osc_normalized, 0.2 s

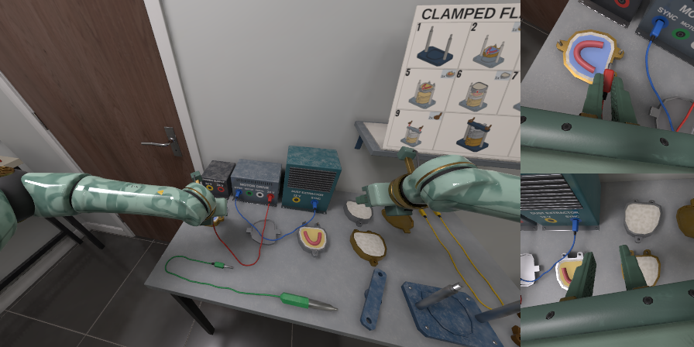R 497 -252 202, 58 6 -81, 13 -99 2, 32. L 497 198 101, 57 11 -82, 18 -98 -1, 12. Base. Camera 148 9 556, 77 8 -63, 10 -100 0

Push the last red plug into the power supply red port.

[0.000, 0.000, 0.000, 0.000, 0.000, 0.000, 0.42, 0.230, 0.145, -0.044, 0.001, -0.001, -0.277, 1.00, 0.000, 0.000, 0.000]
